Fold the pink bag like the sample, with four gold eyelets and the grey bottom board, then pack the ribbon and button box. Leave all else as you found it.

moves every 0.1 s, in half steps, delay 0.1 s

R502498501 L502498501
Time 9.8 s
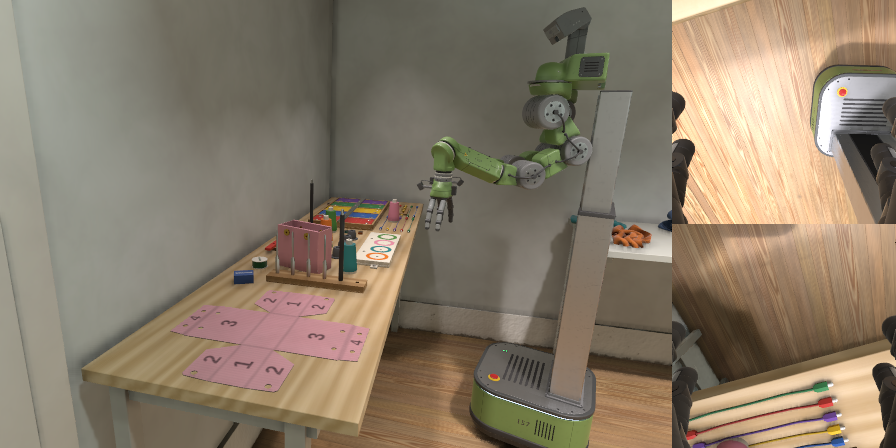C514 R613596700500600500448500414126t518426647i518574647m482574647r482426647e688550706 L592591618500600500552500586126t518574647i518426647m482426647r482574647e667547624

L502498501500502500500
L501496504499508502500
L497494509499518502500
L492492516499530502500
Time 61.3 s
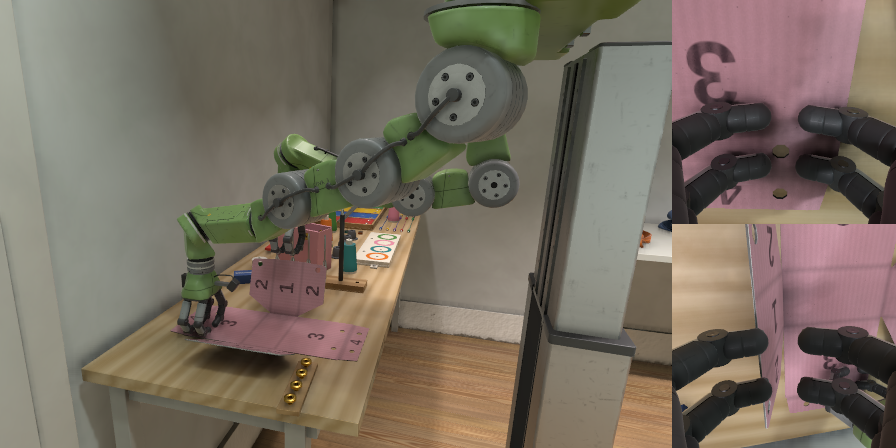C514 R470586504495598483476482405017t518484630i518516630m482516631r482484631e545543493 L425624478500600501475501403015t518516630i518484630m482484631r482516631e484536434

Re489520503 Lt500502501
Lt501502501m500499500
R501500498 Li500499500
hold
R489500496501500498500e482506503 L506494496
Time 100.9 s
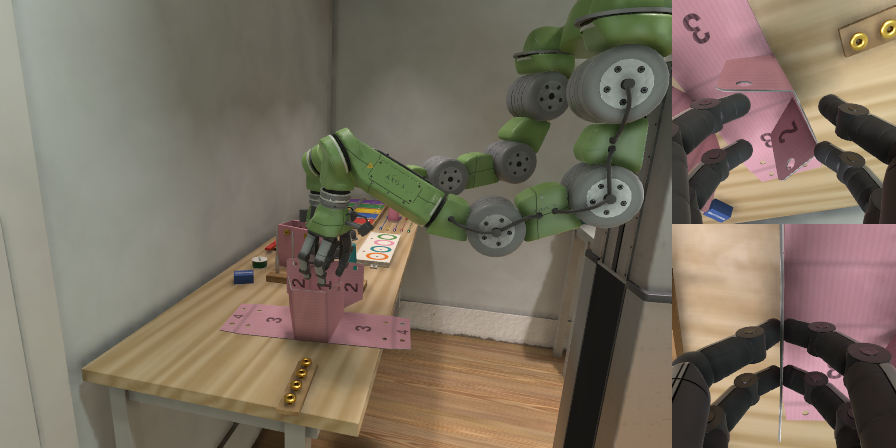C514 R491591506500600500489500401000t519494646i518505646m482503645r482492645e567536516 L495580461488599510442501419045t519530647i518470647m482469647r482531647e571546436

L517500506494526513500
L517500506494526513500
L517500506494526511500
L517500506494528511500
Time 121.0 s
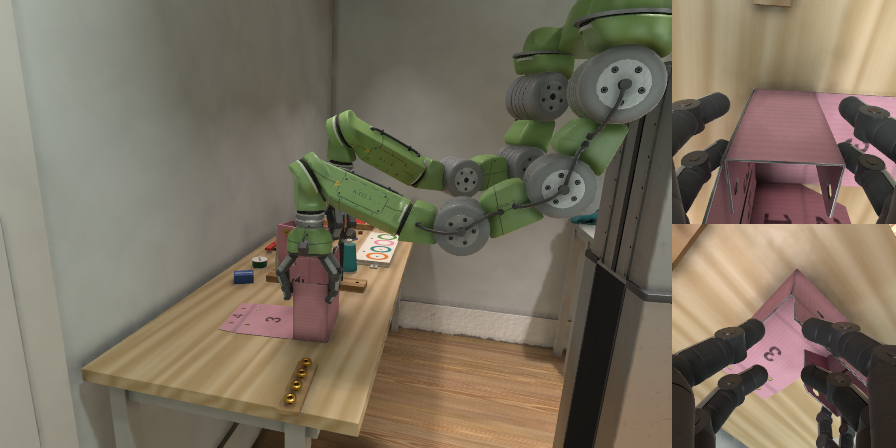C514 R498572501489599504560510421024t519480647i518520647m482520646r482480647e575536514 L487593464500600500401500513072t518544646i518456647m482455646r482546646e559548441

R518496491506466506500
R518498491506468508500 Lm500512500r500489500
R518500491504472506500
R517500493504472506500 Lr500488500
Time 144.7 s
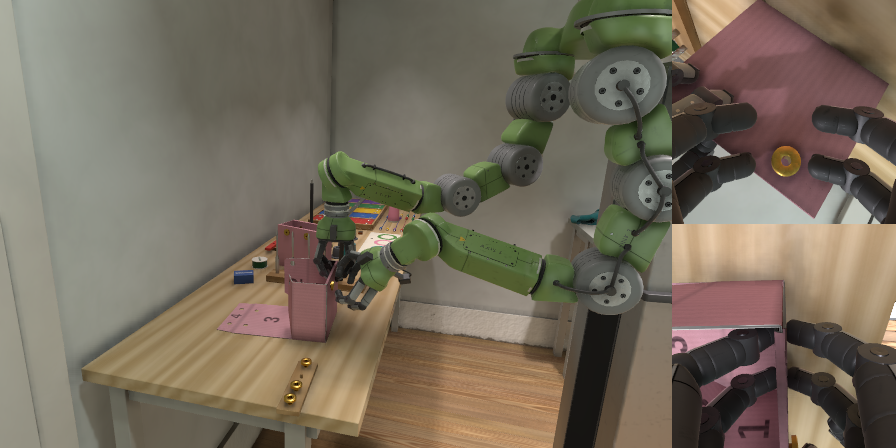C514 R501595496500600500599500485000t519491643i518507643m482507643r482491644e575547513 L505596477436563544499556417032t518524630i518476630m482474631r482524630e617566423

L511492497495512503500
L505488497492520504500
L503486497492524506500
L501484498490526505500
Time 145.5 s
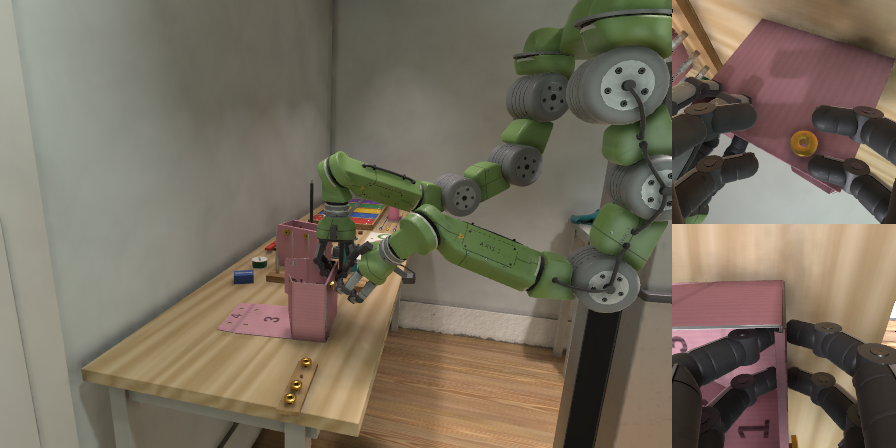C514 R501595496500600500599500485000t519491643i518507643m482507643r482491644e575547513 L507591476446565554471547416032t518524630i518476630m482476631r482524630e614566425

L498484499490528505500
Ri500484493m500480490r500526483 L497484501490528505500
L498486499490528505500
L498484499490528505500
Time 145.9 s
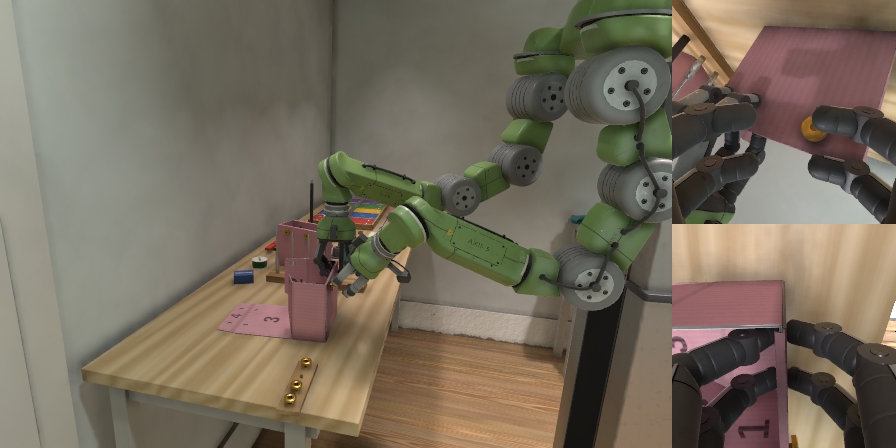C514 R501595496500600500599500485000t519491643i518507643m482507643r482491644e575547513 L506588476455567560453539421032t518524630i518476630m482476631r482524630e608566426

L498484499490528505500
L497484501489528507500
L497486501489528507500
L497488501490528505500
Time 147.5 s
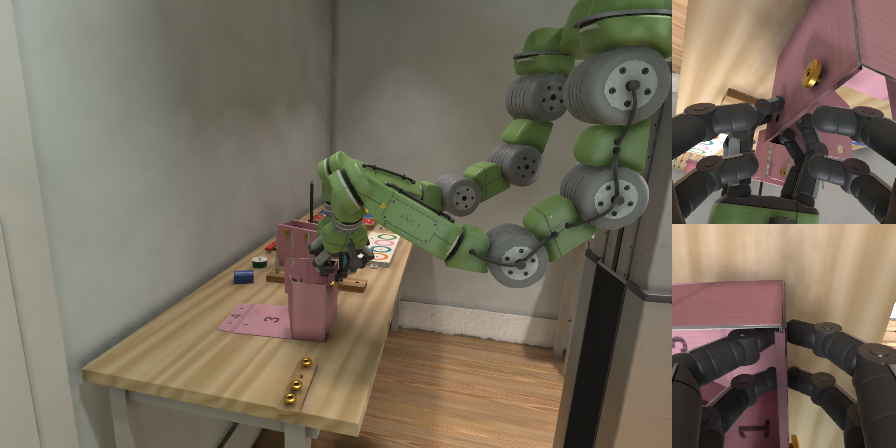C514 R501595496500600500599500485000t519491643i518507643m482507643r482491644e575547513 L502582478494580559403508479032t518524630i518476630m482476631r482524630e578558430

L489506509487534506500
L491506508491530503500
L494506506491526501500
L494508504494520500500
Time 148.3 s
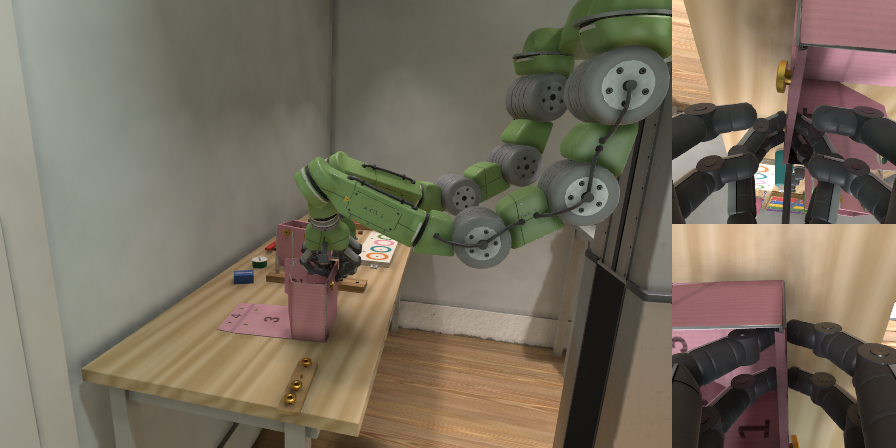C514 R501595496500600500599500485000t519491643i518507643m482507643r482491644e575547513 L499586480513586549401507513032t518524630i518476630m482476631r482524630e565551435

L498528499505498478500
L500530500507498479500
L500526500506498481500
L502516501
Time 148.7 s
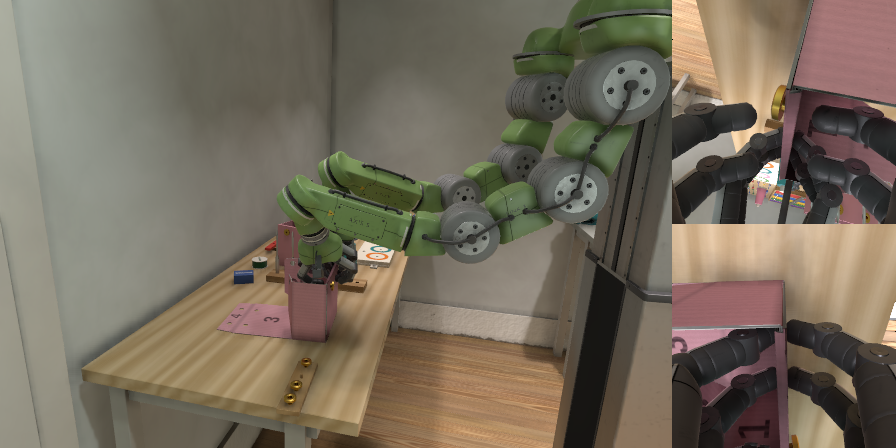C514 R501595496500600500599500485000t519491643i518507643m482507643r482491644e575547513 L499592480525581553403521513032t518524630i518476630m482476631r482524630e559549434

hold
L504498499500500500500
hold
hold
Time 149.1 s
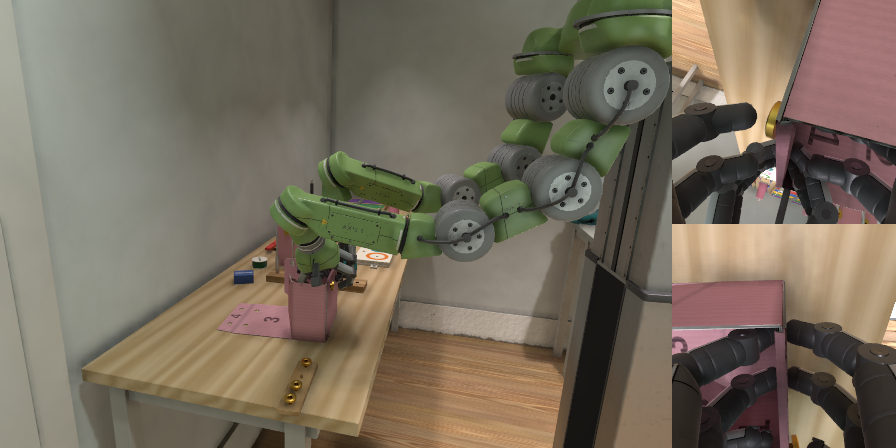C514 R501595496500600500599500485000t519491643i518507643m482507643r482491644e575547513 L499594480529579554404526513032t518524630i518476630m482476631r482524630e557548434

Ri500483492 Lt500498500i500503500m500503500r500497500
Lt500496500i500505500m500505500r500495500
Lt500496500m500505500
Lt500497500i500505500m500505500r500495500
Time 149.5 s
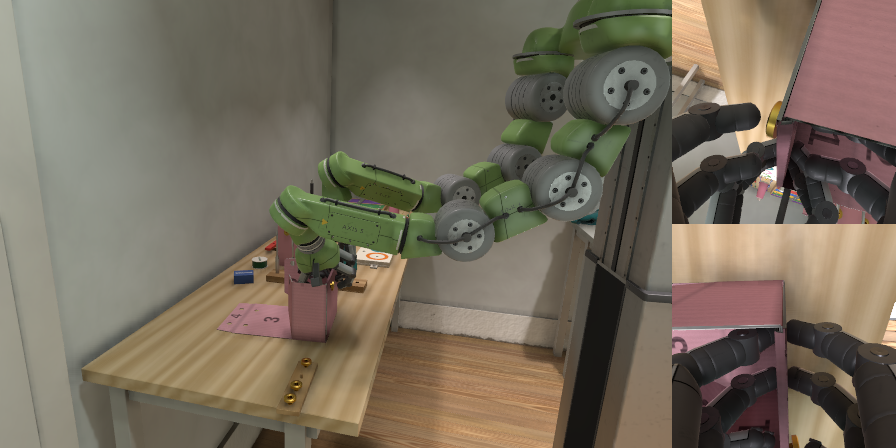C514 R501595496500600500599500485000t519491643i518507643m482507643r482491644e575547513 L499594480529579554404526513026t518521630i518479630m482479631r482521630e557548434

Lt500498500i500505500m500505500r500495500
Lt500498500i500505500m500505500r500495500
Lt500497500i500505500m500505500r500495500
Lt500496500i500505500m500505500r500495500
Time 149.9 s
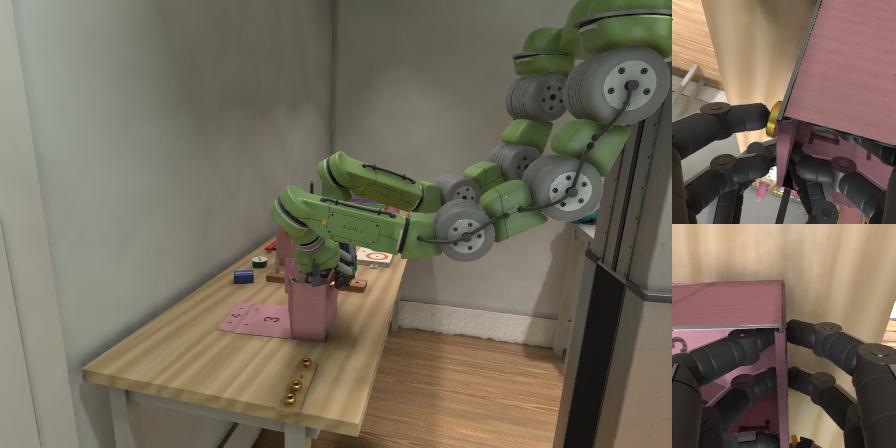C514 R501595496500600500599500485000t519491643i518507643m482507643r482491644e575547513 L499594480529579554404526513018t518518631i518485630m482485631r482516630e557548434

Lt500496500i500505500m500505500r500495500
Lt500496500i500505500m500505500r500495500
Lt500501500i500500499m500502500r500495500
Li500500499m500500499r500495500
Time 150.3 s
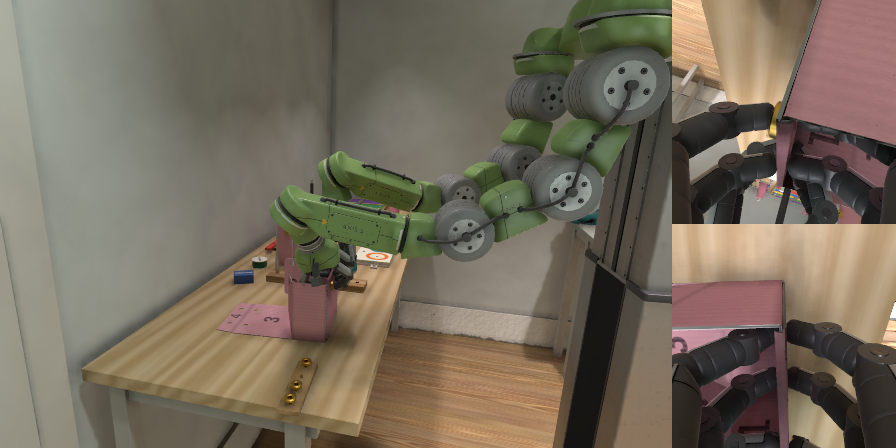C514 R501595496500600500599500485000t519491643i518507643m482507643r482491644e575547513 L499594480529579554404526513011t518515631i518488631m482489631r482510631e557548434

Lt500495497i500508495m500508495r500493496
Lt500483490i500524484m500524483r500478484
Lt500476482i500534469m500534469r500468469
Lt501474479i500537464m500536464r500465463
hold
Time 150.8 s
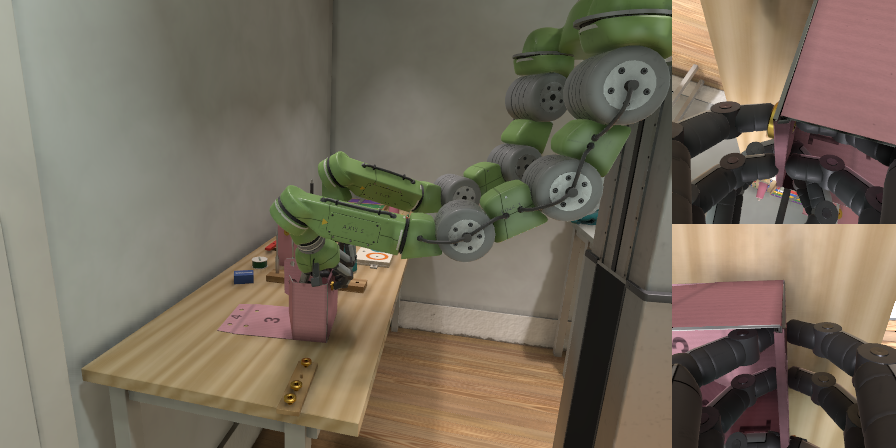C514 R501595496500600500599500485000t519491643i518507643m482507643r482491643e575547513 L499594480529579554404526513007t518513630i518490630m482490630r482509630e557548434

hold
Lt501476479
hold
hold
hold
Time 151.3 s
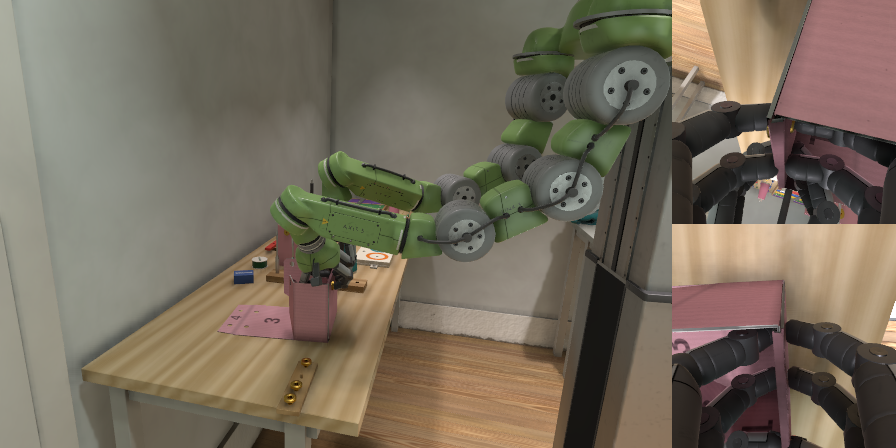C514 R501595497500600500599500486000t519490644i518507643m482507643r482491643e575547513 L499594480529579554404525514007t518512629i518489631m482490630r482509630e557548434

hold
Lt501487491i500523484m500522485r500478484
Lt499500500i500501500m500501500r500499500
Lt500501500i500500501m500500501r500501500
Lt500501500i500498500m500499500
Lt500501499i500498500m500499499r500502500
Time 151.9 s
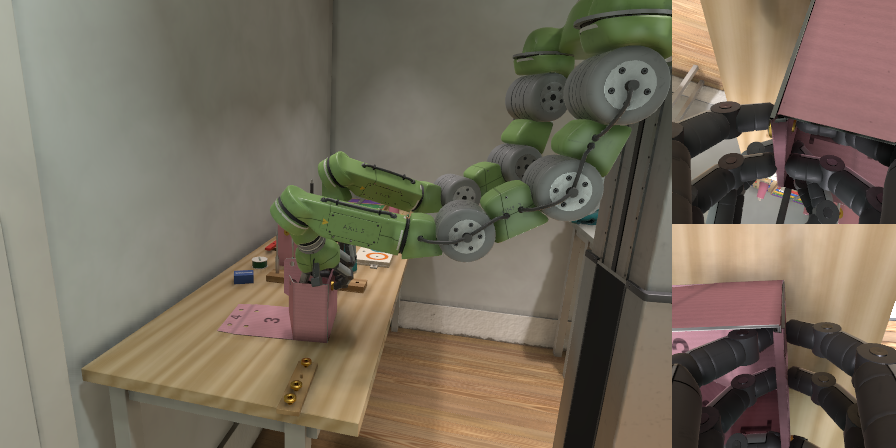C514 R501595496500600500599500485000t519490643i518507643m482507643r482491643e575547513 L499594480529579554404525513010t518514630i518489631m482488631r482509631e557548434

Lt500502499i500497499m500498499r500503500
Lt500507499i500491499m500492499r500510500
Lt500511500i500488499m500486499r500513500
Lt501508501i500491500m500490500
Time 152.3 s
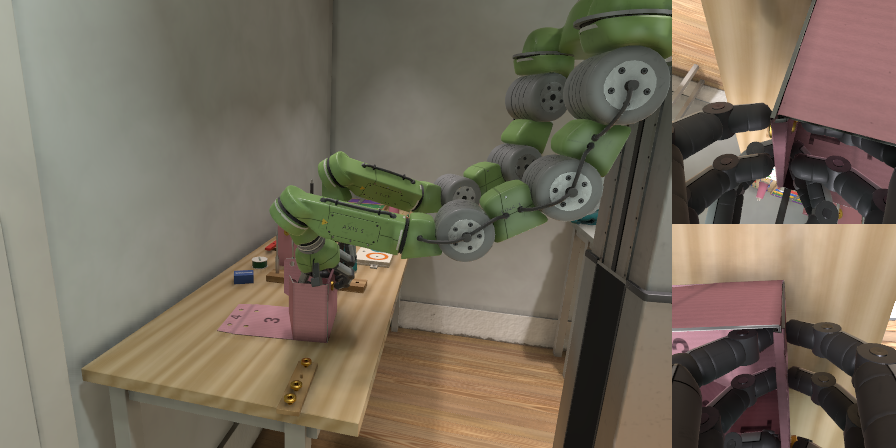C514 R501595496500600500599500485000t519490643i518507643m482507643r482491643e575547513 L499594480529579554404526513020t518519629i518483630m482484630r482515631e557548434

Lt501503501
hold
hold
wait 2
L502492501498500506500
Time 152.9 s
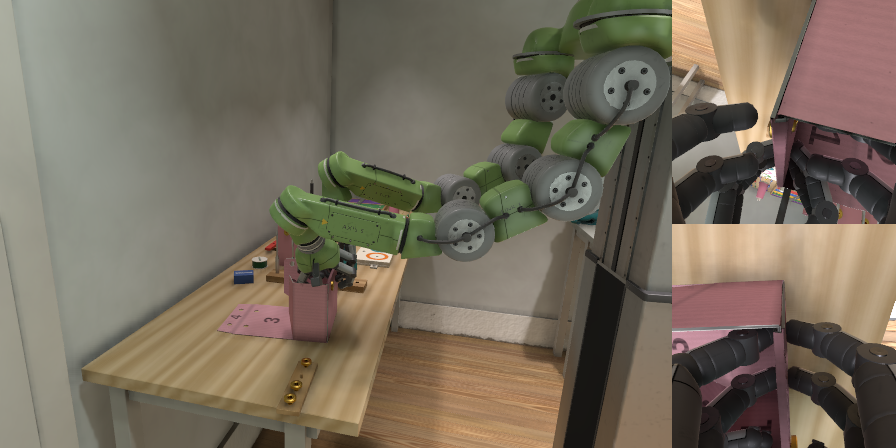C514 R501595496500600500599500485000t519490643i518507643m482507643r482491643e575547513 L499594480529579554404526513032t519524630i518476631m482476630r482524631e557548434

L504478501495502515500
L504466501493502521500
L506464502494502523500
L506466502494502525500
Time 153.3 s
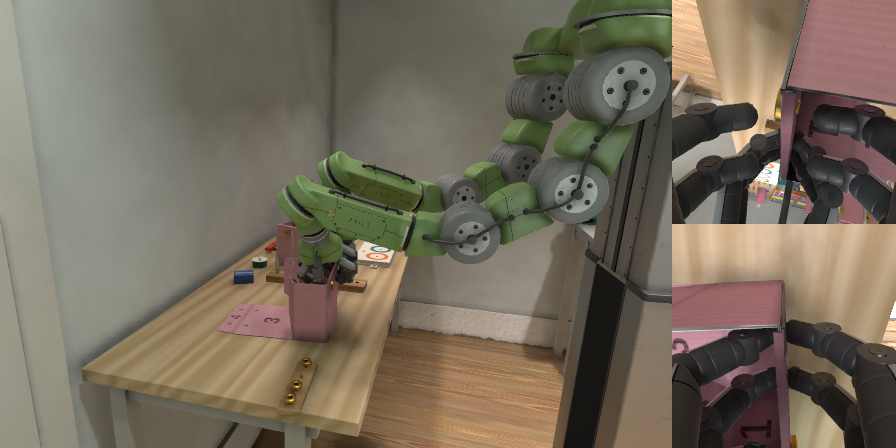C514 R501595496500600500599500485000t519490643i518507643m482507643r482491643e575547513 L499590480522583551402517513032t519524630i518476631m482476630r482524631e561550434

L505466504494500525500
L504472501496500520500
L502486501
hold
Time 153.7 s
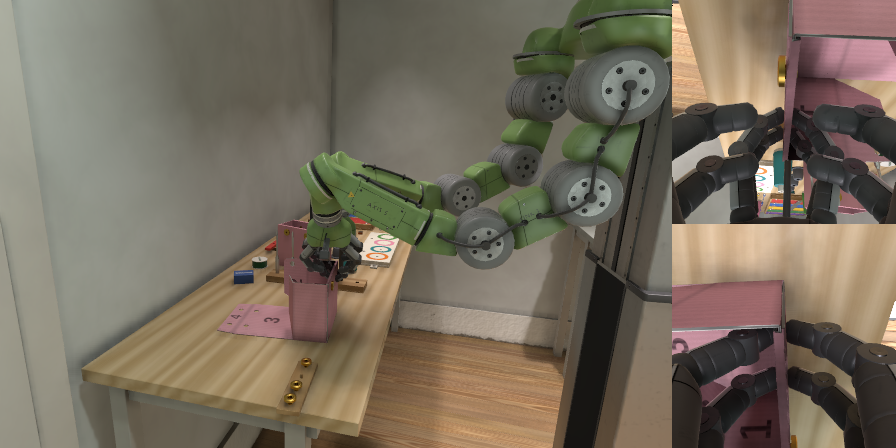C514 R501595496500600500599500485000t519490643i518507643m482507643r482491643e575547513 L499584480507587548401501513032t519524630i518476631m482476630r482524631e567552435

hold
hold
Rt500507496i500492496m500489495r500514493 L499496485491502501500t500499500i500501500m500501500r500499500
Rt500499500i500499500m500499500r500501500 L496494469482502504500
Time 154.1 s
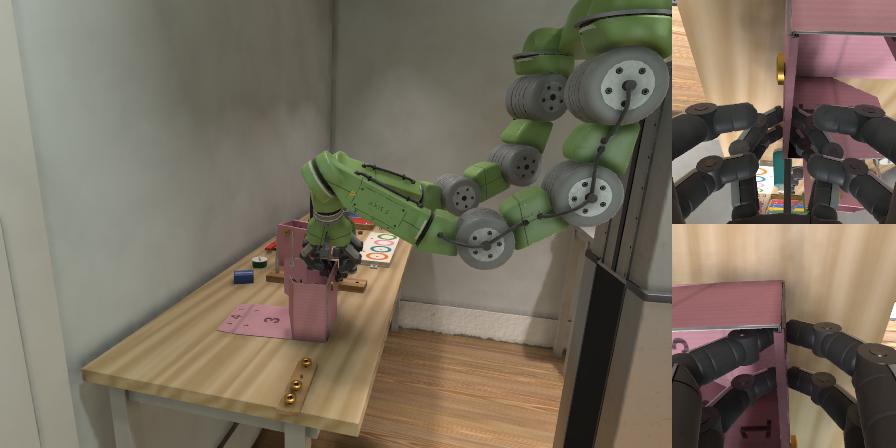C514 R501595496500600500599500485000t519491643i518507643m482507643r482491643e575547513 L499583480507587548401500514032t519524630i518476631m482476630r482524631e567552435

Ri500501500m500501500r500499500 L492492453475504506500
R504500501t500499500i500501500m500501500r500499500 L490492442470506507500
R504492501t500499500i500502500m500502500r500499500 L487490437466506508500
R502482501t500498500i500502500m500502500r500498500 L488490435465506510500
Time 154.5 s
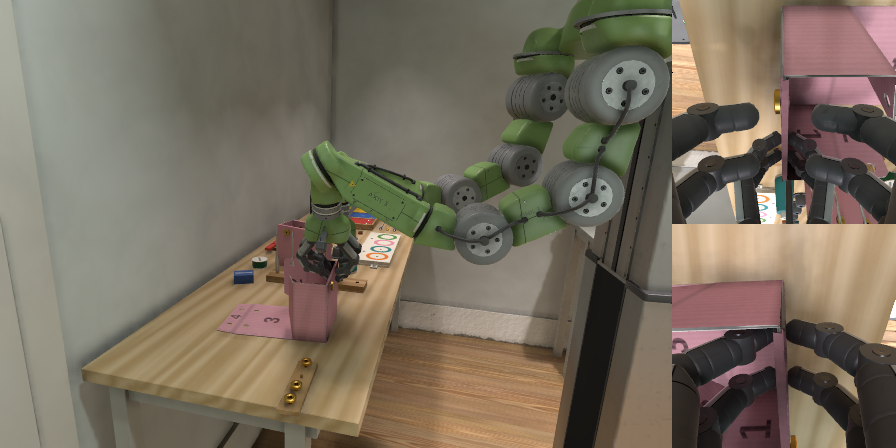C514 R501595496500600500599500485004t519488644i518509644m482509644r482489644e575547513 L497582470504594533401499517030t519523630i518477630m482477630r482523631e565550435

R500472500t500490501i500512501m500512501r500490501e494496498 L490490436465506510500e497478503
R502466501t500489502i500513502m500512502r500489502e492500499 L490494436464506507500e499478502
R502458501t500492502i500511502e492502499 L490502436464504507500e499488504
R502454501m500505501r500495501 L487514437465504510500e501502503
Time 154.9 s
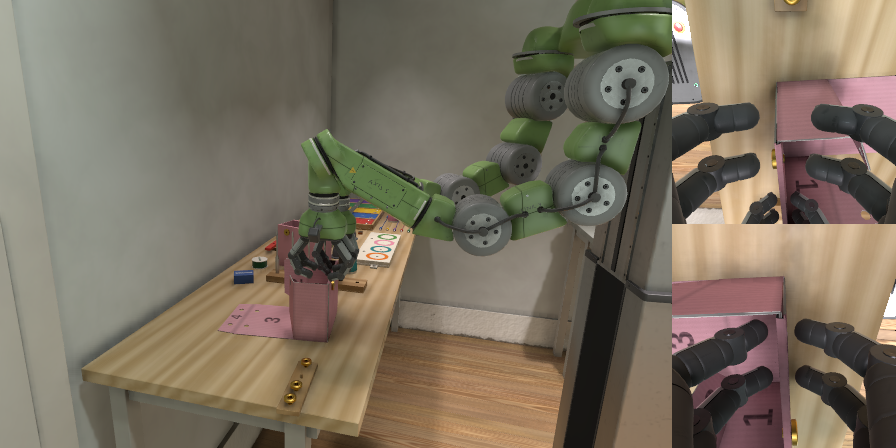C514 R501590496500600500599500485022t519480645i518518645m482518645r482481645e574546513 L493581456499600508402497521030t519523630i518477630m482477630r482523631e565546435

R502458501501502498500t500499501i500503501m500503501 L485526436465506510500e503516503
R501466503501506498500 L485536438466506508500
R499480508500516500500 L485544438466506508500
R498486514500526500500 L483546437465506510500
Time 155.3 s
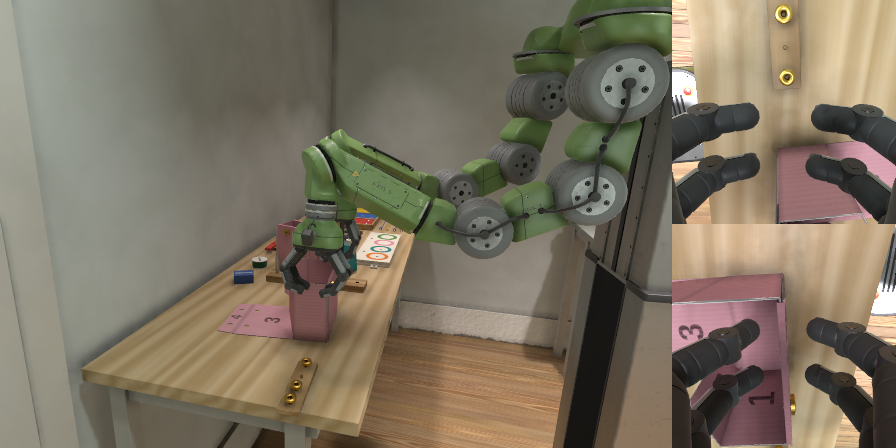C514 R501582497500600500599500483031t519477646i518523646m482523646r482477646e573543513 L490586441493598484403498526030t519523630i518477630m482477630r482523631e566548435

R497492516500532500500 L483548437465506510500
R497494516500532500500t500499500 L483546437465506510500
R498498514500528500500 L485546436465506511500
R499498510500524500500 L485546438465506511500
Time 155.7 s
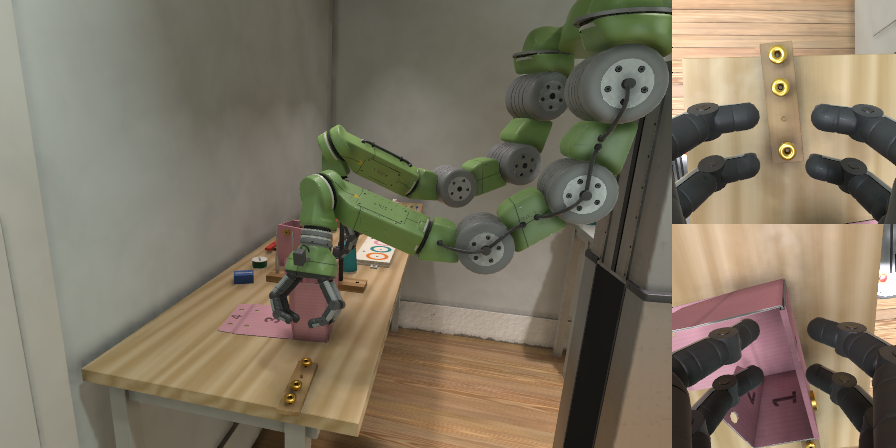C514 R500580499500600500593500463031t519476647i518524646m482523647r482477646e572541514 L485596427487591461405499530030t519523630i518477630m482477630r482523631e567555435

R499498510500524500500 L488540448470506509500
R497498509500526500500 L490530461479504506500
R497498509498526499500 L494516479488502504500
R497496509498528499500 L500504494495502503500
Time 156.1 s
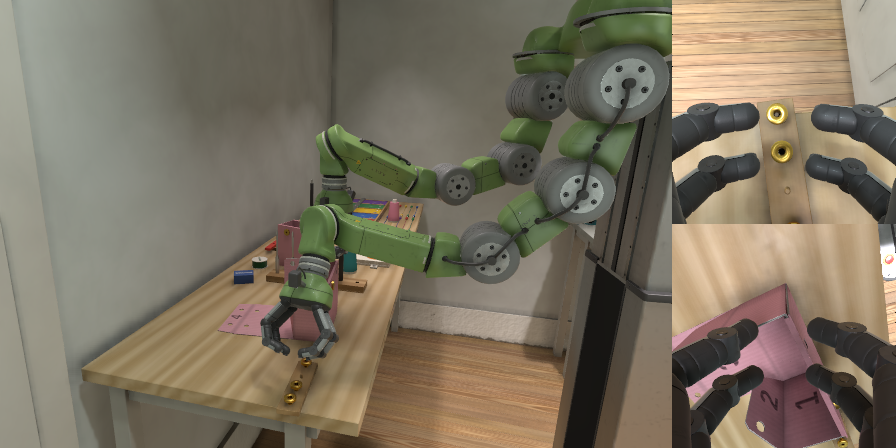C514 R499580502500600500584500446032t519476647i518524646m482523647r482477646e572540515 L482604416481580444406501533030t519523630i518477630m482477630r482523631e570559434

R496496511498530499500e500472506 Le502504501
R497498509498532499500
R499498510498534499500
R497500509500536500500 L502500501
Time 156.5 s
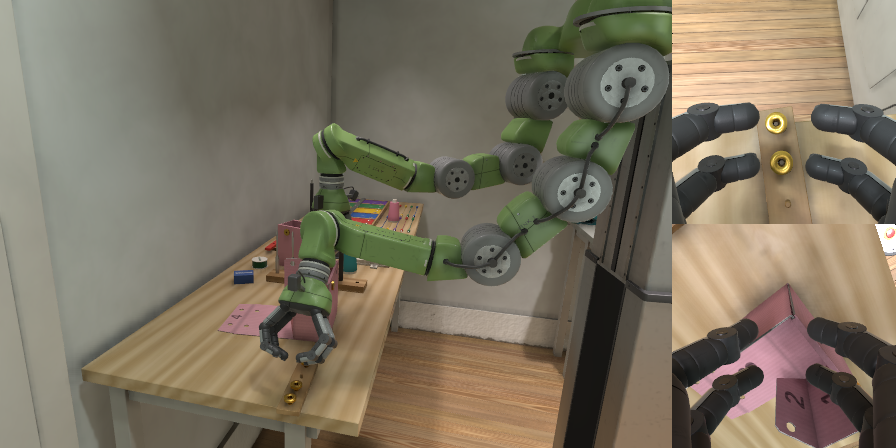C514 R497580503501600498571498429032t519476647i518524646m482523647r482477646e571536516 L482605415479579442406501534030t519523630i518477630m482477630r482523631e570559434

R494500511498538499500
R494498511498538499500
R495498509498538499500
R497498508498538499500
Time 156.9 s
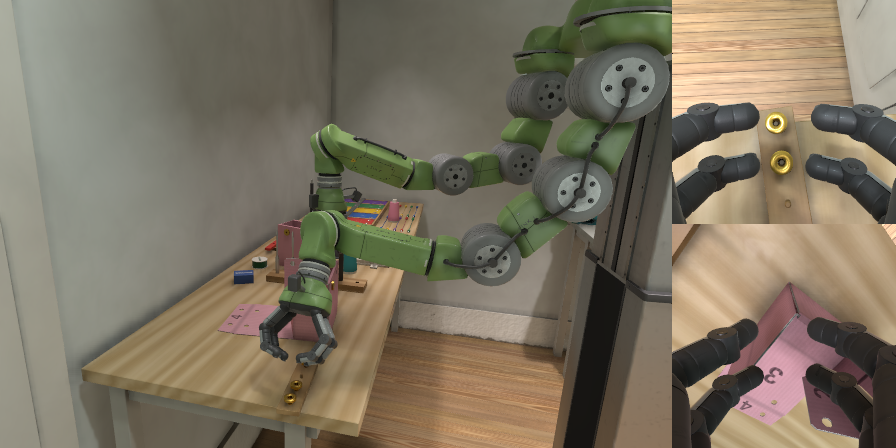C514 R496580506501600497549497413032t519476647i518524646m482523647r482477646e571534517 L481605415479579442406500534030t519523630i518477630m482477630r482523631e570559434

R497500508498536499500
R497500508498532499500
R497498508498532499500
R496498507498532499500
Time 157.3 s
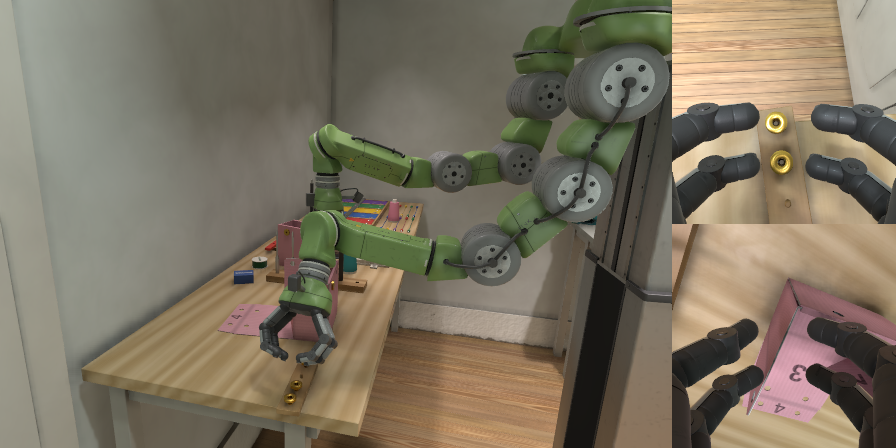C514 R495580507501600495524495403032t519476647i518524646m482523647r482477646e570533518 L482605415479579442406500534030t519523630i518477630m482477630r482523631e570559434

R496500507498532499500
R497498508498530499500
R497498508498530499500
R497500508498530499500
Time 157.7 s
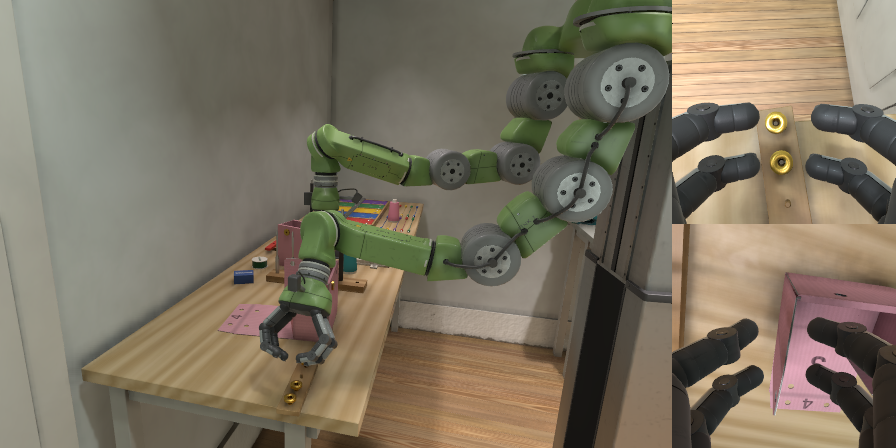C514 R493580508500600494501494400032t519476647i518524646m482523647r482477646e569531519 L481605415479579442406500534030t519523630i518477630m482477630r482523631e570559434

R498498506497520501500
hold
R502498501500500500500
hold
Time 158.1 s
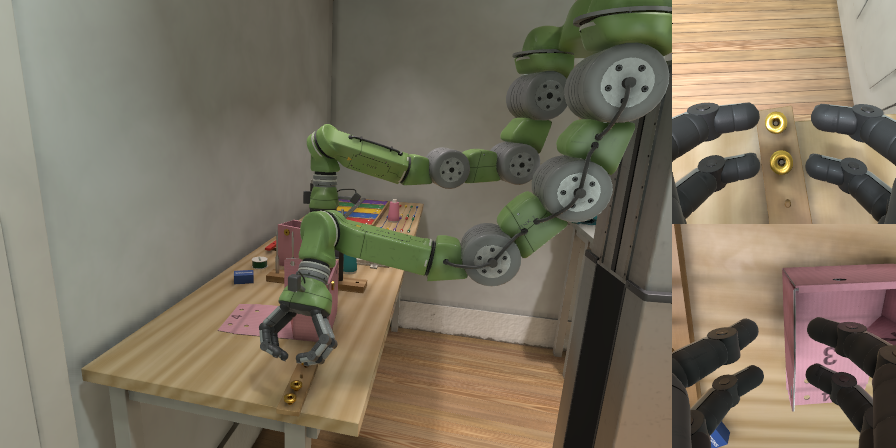C514 R493580509499600492487492401032t519476647i518524646m482523647r482477646e569531520 L482605415479579442406500534030t519523630i518477630m482477630r482523631e570559434

hold
R504506493504500499500 L503514499
R505514485510500501500 L504530499500498500500
R503520484510500501500 L504534499
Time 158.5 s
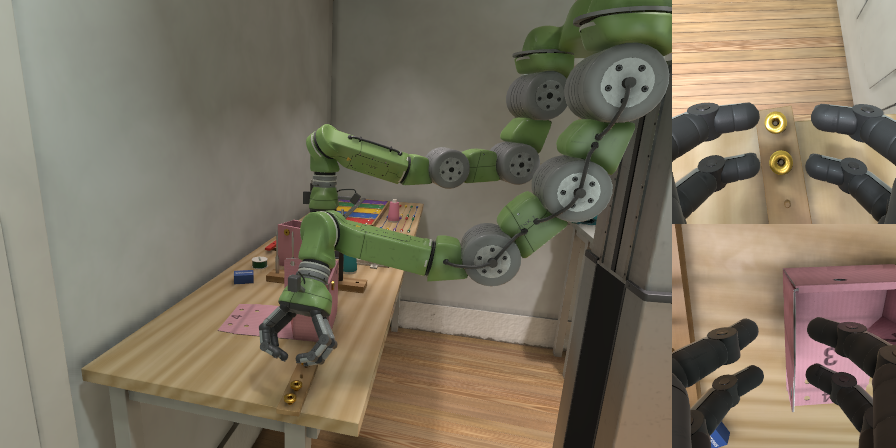C514 R493581509500600494487494401032t519476647i518524646m482523647r482477646e569531519 L482606415479579442406500534030t519523630i518477630m482477630r482523631e570559434

R502522488506500500500 L502526501
R502522494504500499500 L502524501502500501500
R503526497 L504522501
R503526499 L504518499
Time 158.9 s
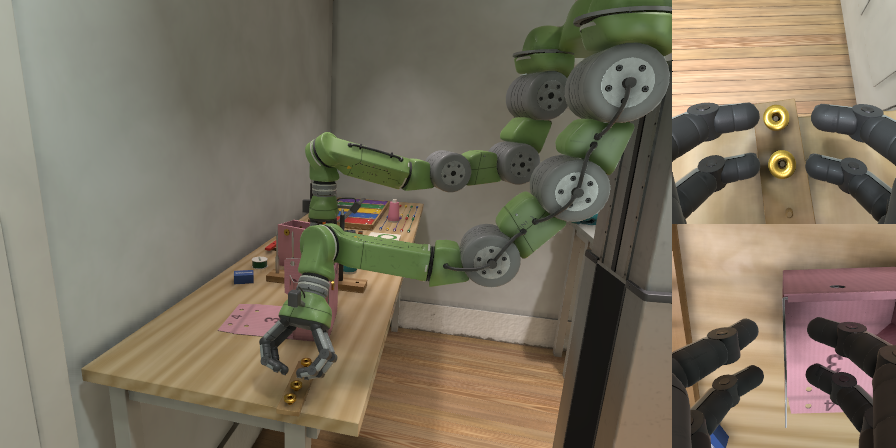C514 R493586507500600500487500401032t519476647i518524646m482523647r482477646e569533517 L482613414480579442406500533030t519523630i518477630m482477630r482523631e570560434

R502524501 L502514501
R502514501 L502508501
hold
hold
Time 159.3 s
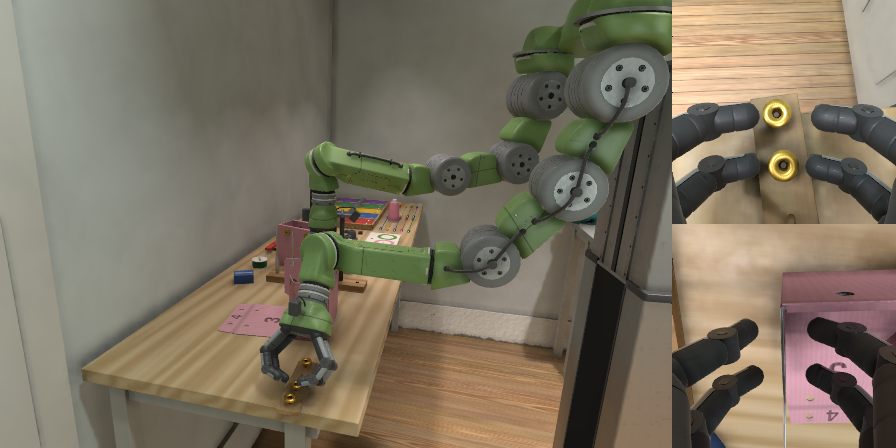C514 R493591506500600500487500401032t519476647i518524646m482523647r482477646e569535517 L482616414480579442406500533030t519523630i518477630m482477630r482523631e570560434

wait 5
Rt500505500i500495500m500495500r500504500 Lt500495500i500505500m500505500r500495500
Lt500490500m500510500
Rt500505500m500495500 Li500505500m500507500r500495500
Rt500505500i500495500m500495500r500504500 Lt500498500i500505500m500505500r500495500
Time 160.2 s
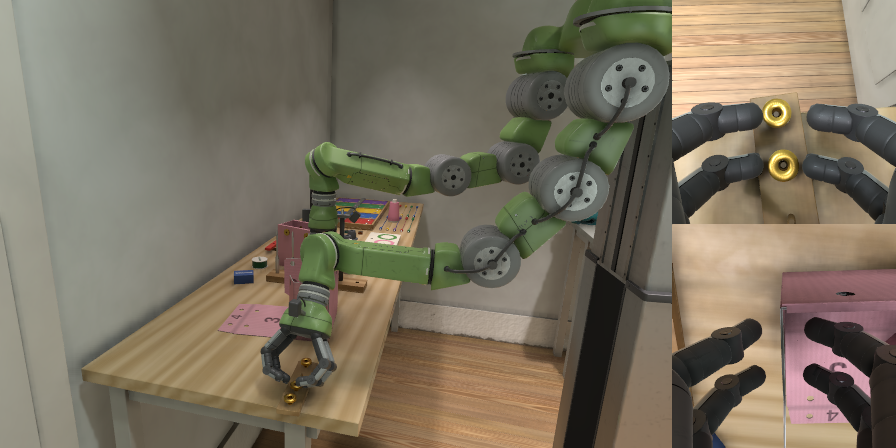C514 R493591506500600500487500401025t519479647i518521646m482520647r482479646e569535517 L482616414480579443406500533022t519519630i518481630m482481630r482520631e570560434

Rt500505500i500495500m500495500r500504500 Lt499500500i500505500m500503500r500495500
Rt500505500i500495500m500495500r500504500 Lt500499500
Rt500505500i500495500m500495500r500504500 Lt500502500i500501500m500501500r500499499
Rt500505500i500495500m500495500r500504500 Lt500500499i500502498m500504498r500496497
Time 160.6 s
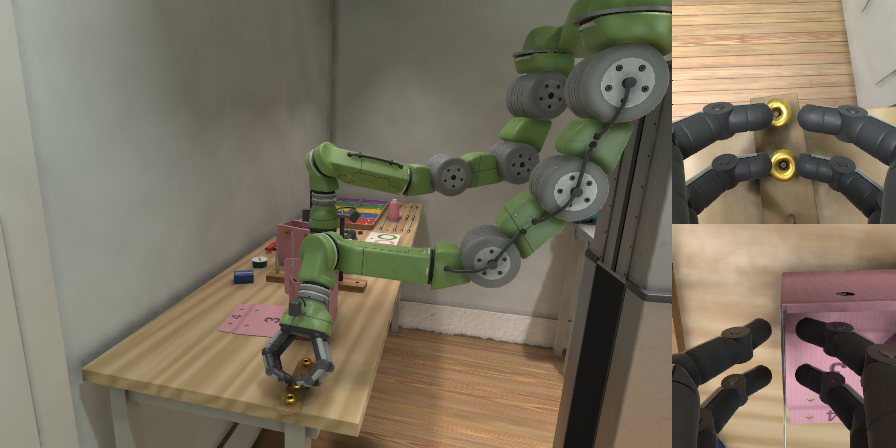C514 R493591506500600500487500401014t519485647i518515646m482515647r482483646e569535517 L482616414480579443406500533013t518515630i518486630m482485631r482516631e570560434

Rt500505500i500495500m500495500r500504500 Lt500499498i500505497m500507496r500493496
Rt500505500i500495500m500495500r500504500 Lt500496497i500507496m500509495r500491495
Rt500505500i500495500m500495500r500504500 Lt500497498
Rt500505500i500495500m500495500r500504501 Li500503499
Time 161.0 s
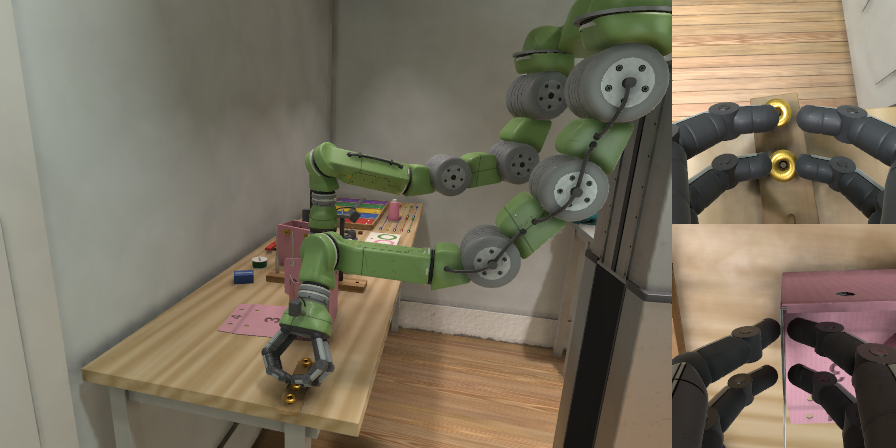C514 R493591506500600500487500401002t519491647i518510647m482509647r482488646e569535517 L482616414480579443406500533008t518514629i518490628m482485631r482516631e570560434

Rt500500499i500499500m500499500r500504501
Rt500499499r500505500
Rt500506498i500492497m500492497r500506497
Rt500515494i500479490m500480490r500518490
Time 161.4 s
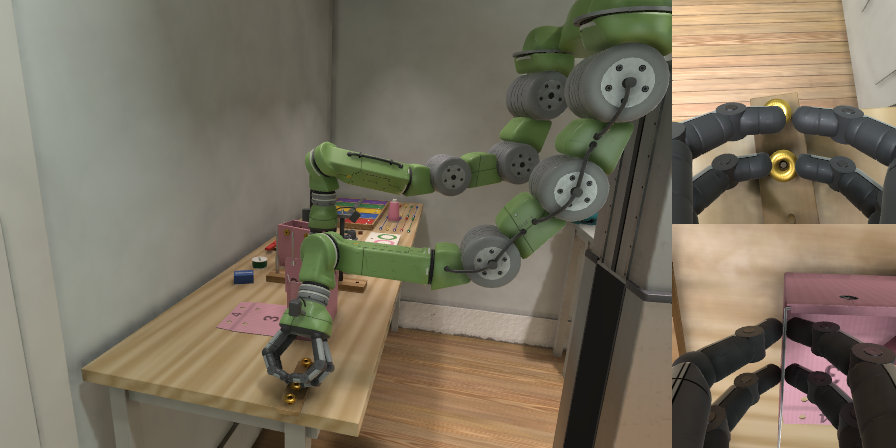C514 R493591506500600500487500401000t519492647i518509647m482507647r482491648e569535517 L482616414480579443406500533003t518512628i518493627m482485631r482516631e570560434

Rt500522488i500470482m500469481r500527483
Rt500523486i500468479m500468479r500530481
L502492501
Rt500522487 L502482501
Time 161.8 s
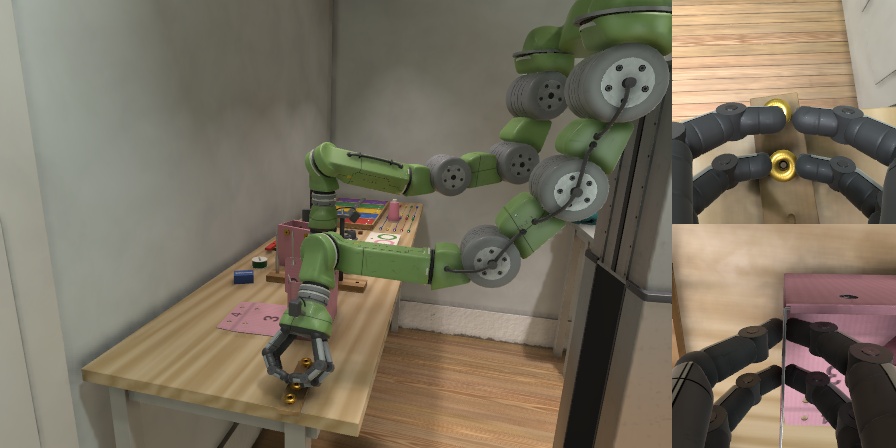C514 R493591506500600500487500401000t519495646i518507647m482505646r482493646e569535517 L482616414480579443406500533003t518512628i518493627m482485631r482516631e570560434

Rr500529482 L502474501
L504472499
L506470500504496501500
L511466504509490503500
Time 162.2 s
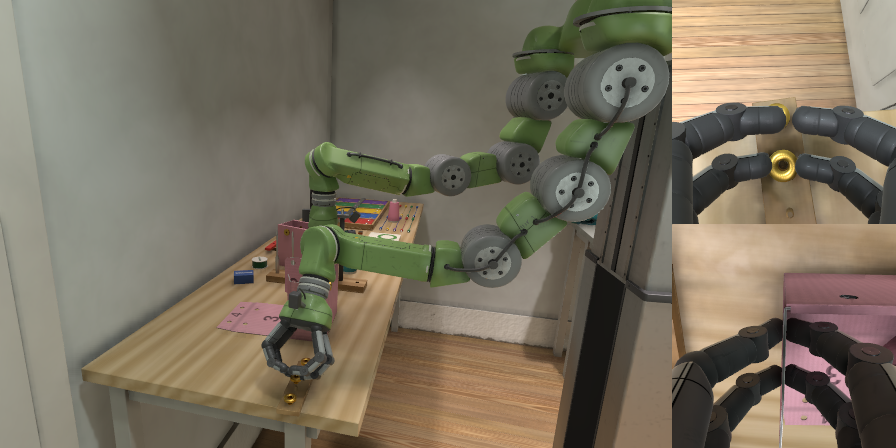C514 R493591506500600500487500401000t519495646i518507646m482505646r482493646e569535517 L482612414480579443406500533003t518512628i518493627m482485631r482516631e571560434

L516464508513486504500
L522470509515484505500
L525474514520482504500
L530478518522478505500
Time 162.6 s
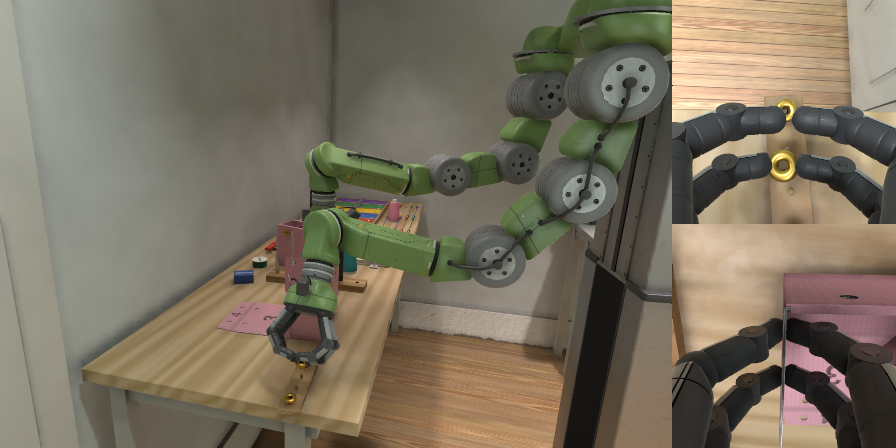C514 R493591506500600500487500401000t519495646i518507646m482505646r482493646e569535517 L485605416482584448403495525003t518512628i518493627m482485631r482516631e572560433

L533480521525476506500
L537484523527474507500
L536484525526474504500
R504500501 L534486524524476504500
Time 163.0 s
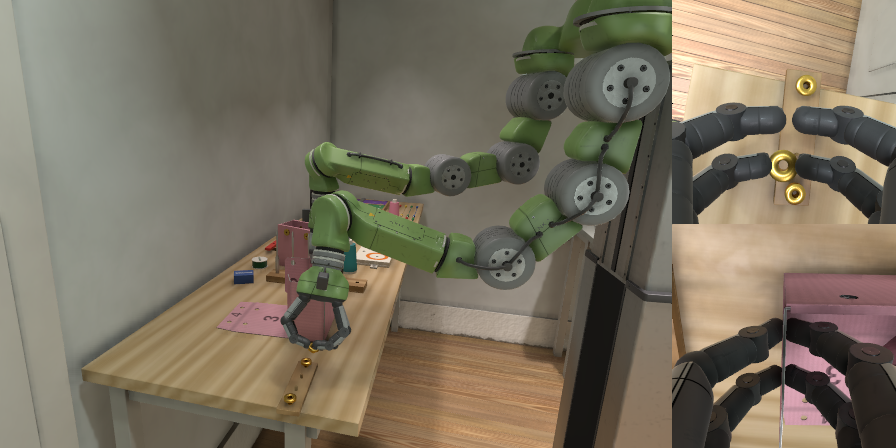C514 R493591506500600500487500401000t519495646i518507646m482505646r482493646e569535517 L492602421485591461401487507003t518512628i518493627m482485631r482516631e576560432

R502502501 L532488523523476506500
R502504501 L533488521523478506500
L533488521523478506500
R504504499 L533488521525478506500
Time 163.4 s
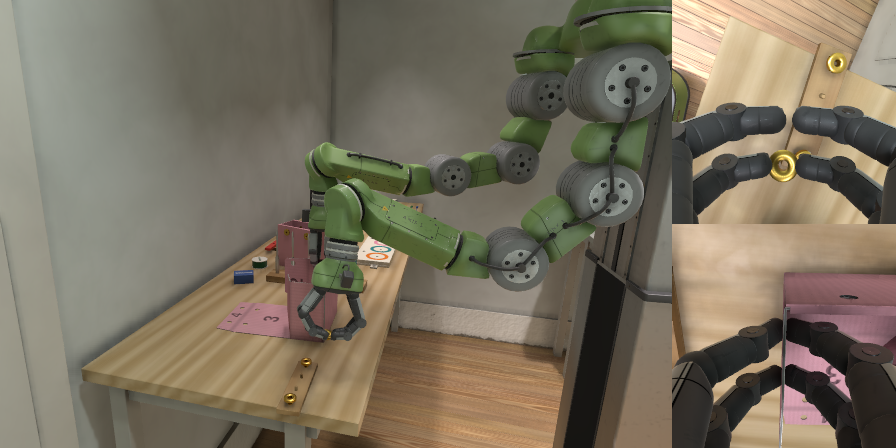C514 R493591506500600500487500401000t519495646i518507646m482505646r482493646e569535517 L499599426487596475402484487003t518512628i518493627m482485631r482516631e580560430

R503504499502500501500 L532488523525476506500
L530488525524476504500
L527490526524478504500
Rt500523486i500469480m500470480r500528483 L527490528523478506500
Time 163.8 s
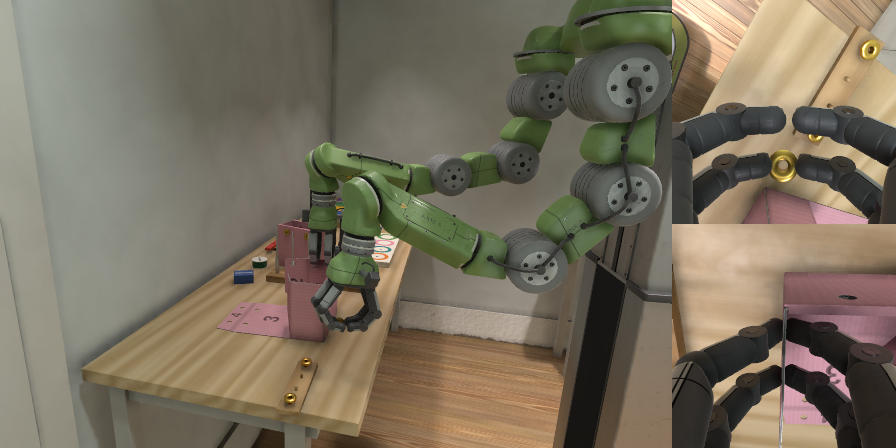C514 R493591506500600501487500401000t519495646i518506646m482505646r482493646e569535516 L505597431486599491407483468003t518512628i518493627m482485631r482516631e587560429

L524490529523478506500
L522492528523478506500
L520494530525478506500
L518494533525478506500
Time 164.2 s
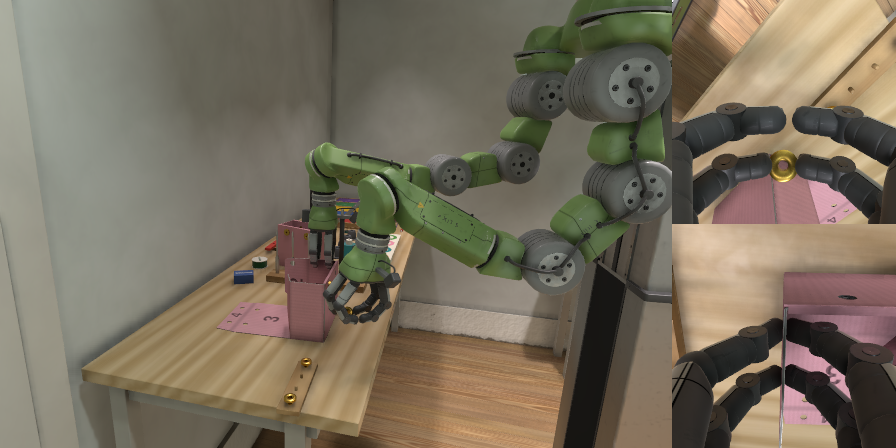C514 R493591506500600500487500401000t519495646i518507646m482505646r482493646e569535516 L509595436482598503413486453003t518512628i518493627m482485631r482516631e593560427

L516494535523478506500
L513496536523478506500
L511496535523478506500
L511498537523478506500
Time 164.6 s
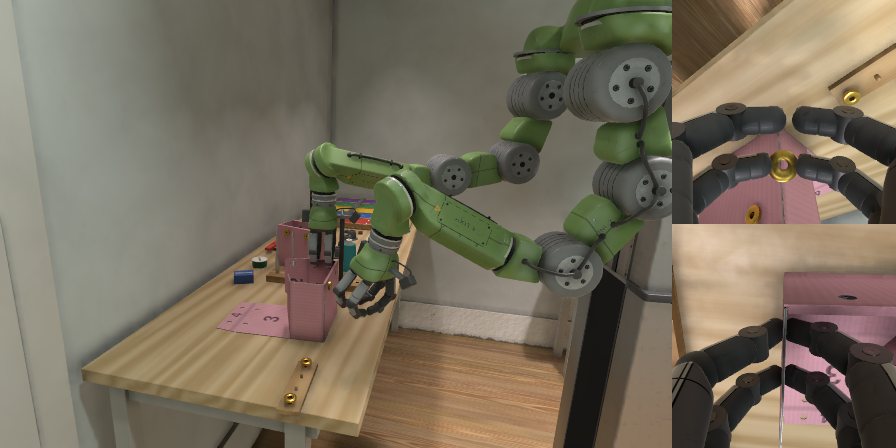C514 R492591506500600501487500401000t519495646i518507646m482505646r482493646e569535516 L513594445476595519424493435003t518512628i518493627m482485631r482516631e600561427

L508498540523480508500
L505500542523478508500
L505498542523478506500
L505500544523478506500
